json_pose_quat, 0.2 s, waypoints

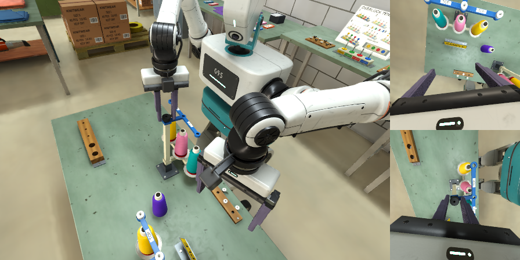R 382 40 1036, 1 0 -100, -97 26 -1, 36. L 409 390 1048, 0 0 -100, 34 -94 0, 128. Base. Camera 610 525 1499, -42 -58 -70, -84 53 6
{"right": {"position": [0.382, 0.040, 1.036], "rotation": [0.005, -0.609, 0.793, -0.004], "gripper": 0.036}, "left": {"position": [0.409, 0.390, 1.048], "rotation": [0.000, 0.985, 0.173, 0.000], "gripper": 0.128}, "base": [0.000, 0.000, 0.000]}

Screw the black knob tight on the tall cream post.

{"right": {"position": [0.383, 0.039, 1.036], "rotation": [0.006, -0.719, 0.695, -0.003]}, "left": {"position": [0.410, 0.390, 1.048], "rotation": [0.000, 0.986, 0.169, -0.002]}}
